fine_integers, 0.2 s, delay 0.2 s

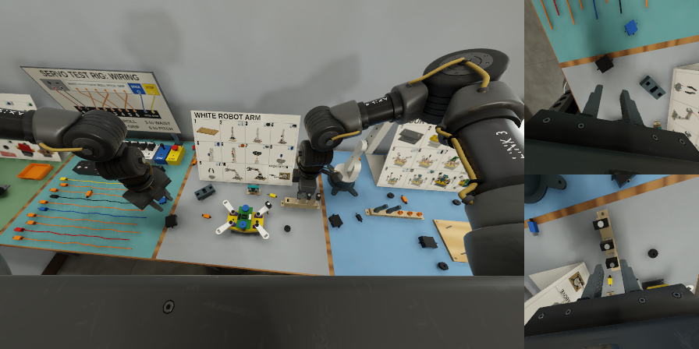R 440 -142 915, 0 0 -100, -99 10 0, 30. L 378 326 945, 0 -1 -100, 88 -48 0, 32. Base. Head 0 55. Camera 122 0 1473, 57 0 -82, 0 -100 0
43974,-14239,91503,-21066,23306,-36,2988,37762,32568,94509,26992,16011,-80,3236,0,0,0,14,9590

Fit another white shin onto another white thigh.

44005,-14014,88742,-20967,23401,-29,2988,37788,32576,94518,26992,16010,-81,3236,1,1,0,17,9590
